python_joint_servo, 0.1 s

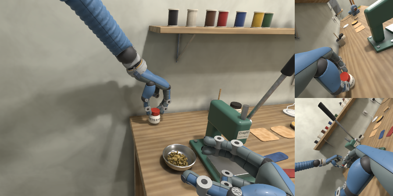R joints 49 72 95 117 -124 22 96, 566 -170 182, 2 100 -3, 100 -2 -4, 104, tips 26 10 198, 42 140 200, 11 140 200, -19 64 106. L joints 115 -6 -2 68 56 -19 -75, 891 156 82, 3 6 -100, -87 49 1, 36, tips 27 -42 198, 41 -104 200, 11 -104 199, -19 -69 90. Torso joints 314. Camera 226 -229 480, 77 50 -40, 55 -83 2
right.servo_j([0.856, 1.265, 1.653, 2.037, -2.159, 0.382, 1.671])
right.gripper.move(0.104)
right.move_thumb(0.026, 0.010, 0.198)
right.move_index(0.042, 0.140, 0.200)
right.move_middle(0.011, 0.140, 0.200)
right.move_ring(-0.019, 0.064, 0.106)
left.servo_j([2.008, -0.106, -0.034, 1.190, 0.985, -0.326, -1.302])
left.gripper.move(0.036)
left.move_thumb(0.027, -0.042, 0.198)
left.move_index(0.041, -0.104, 0.200)
left.move_middle(0.011, -0.104, 0.199)
left.move_ring(-0.019, -0.069, 0.090)
torso.move(0.314)

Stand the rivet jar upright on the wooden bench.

right.servo_j([0.856, 1.265, 1.651, 2.037, -2.161, 0.384, 1.673])
right.move_ring(-0.019, 0.064, 0.107)
left.servo_j([1.998, -0.096, -0.016, 1.192, 0.986, -0.303, -1.322])
left.gripper.move(0.021)
left.move_thumb(0.032, -0.074, 0.189)
left.move_index(0.038, -0.087, 0.194)
left.move_middle(0.011, -0.090, 0.194)
